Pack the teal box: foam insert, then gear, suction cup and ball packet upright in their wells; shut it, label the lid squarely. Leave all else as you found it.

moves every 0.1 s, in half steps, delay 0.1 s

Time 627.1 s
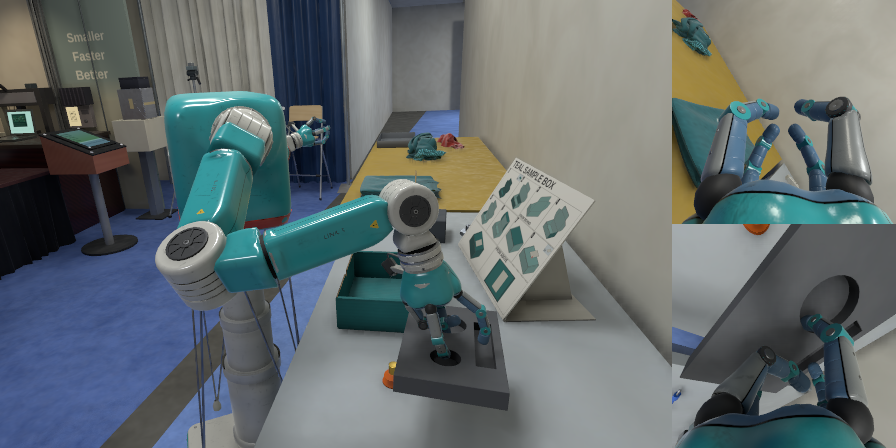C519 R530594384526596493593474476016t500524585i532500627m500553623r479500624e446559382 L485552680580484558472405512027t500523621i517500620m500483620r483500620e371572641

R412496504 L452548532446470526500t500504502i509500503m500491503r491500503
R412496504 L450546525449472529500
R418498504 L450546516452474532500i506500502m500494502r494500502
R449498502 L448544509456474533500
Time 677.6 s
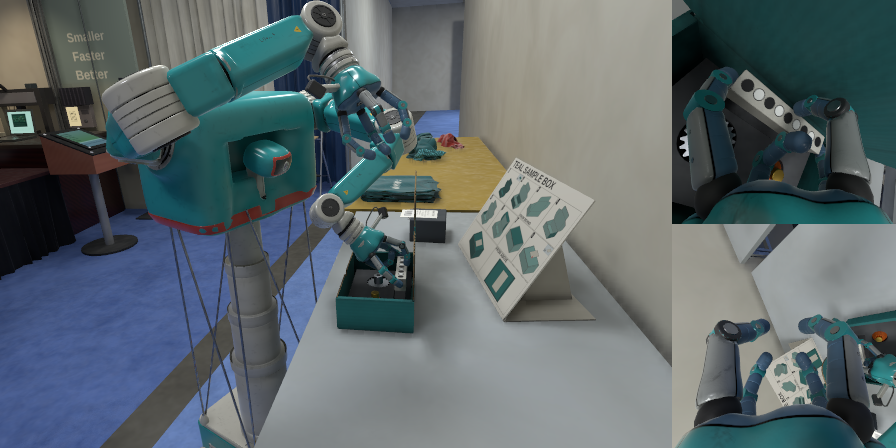C519 R517526417548579461500544590045t500471623i530500623m500529623r471500623e437508397 L530608469575565485563424488000t500522619i566500623m500517579r437500623e534538522

hold
hold
L494506500494500500500
L490514499489500500500
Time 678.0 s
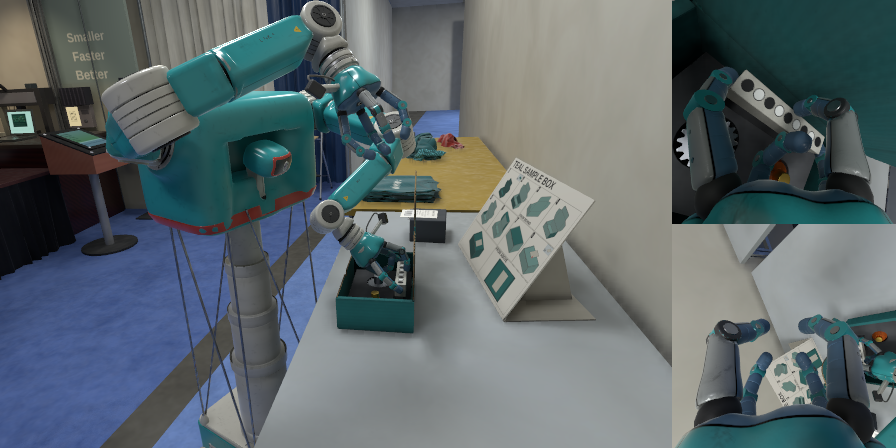C519 R517526417548579461500544590045t500471623i530500623m500529623r471500623e437508397 L529610469575564484563423489000t500522619i566500623m500517579r437500623e534539522

L493514499
L497508500
L499506501
L499506501
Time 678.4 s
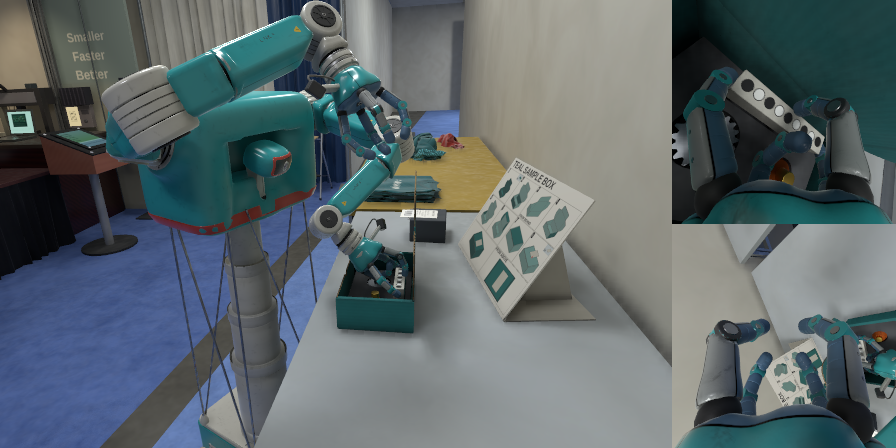C519 R517526417548579461500544590045t500471623i530500623m500529623r471500623e437508397 L529613469575564482564423491000t500522619i566500623m500517579r437500623e533542522

L499504504
L500500506504500498500
L500502503508500497500
L497506500510500498500
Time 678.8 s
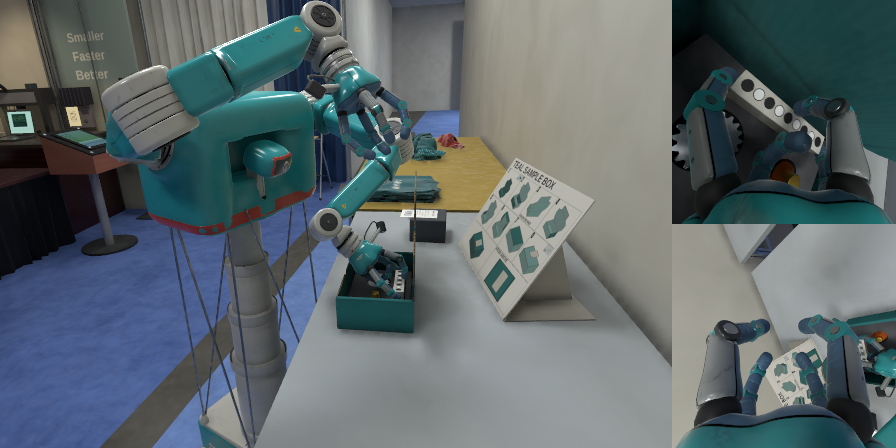C519 R517526417548579461500544590045t500471623i530500623m500529623r471500623e437508397 L529615469575564484563423489000t500522619i566500623m500517579r437500623e532542521

L497508500507500498500
L499508499
L500508500
L499506501
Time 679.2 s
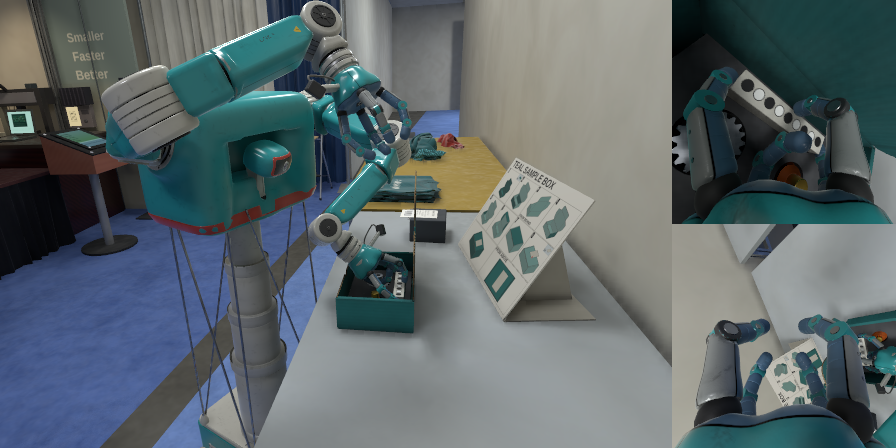C519 R517526417548579461500544590045t500471623i530500623m500529623r471500623e437508397 L529617469576563486562423487000t500522619i566500623m500517579r437500623e531544520

hold
L499504501
hold
hold
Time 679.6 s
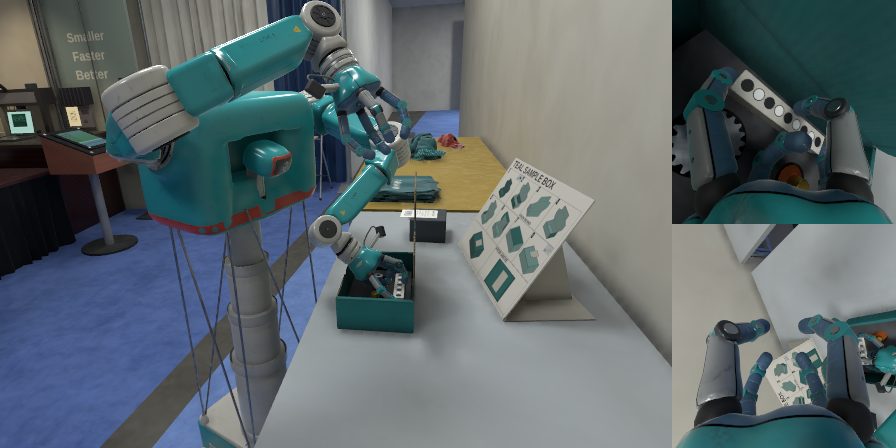C519 R517526417548579461500544590045t500471623i530500623m500529623r471500623e437508397 L529617469576563485562422488000t500522619i566500623m500517579r437500623e531544520

Li505500500r496500501
Li504500500r497500501
Li504500500r498500501
Li506500499r495500500
Lr494500499
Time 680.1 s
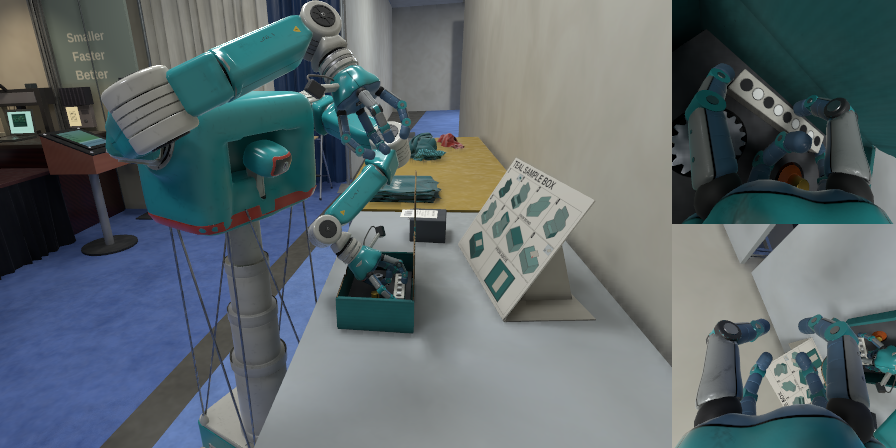C519 R517526417548579461500544590045t500471623i530500623m500529623r471500623e437508397 L529617469576563485562422488000t500522619i572500623m500517579r435500624e531544520

Lr491500498
Li501500499r488500496
Lr487500495
Lr487500494
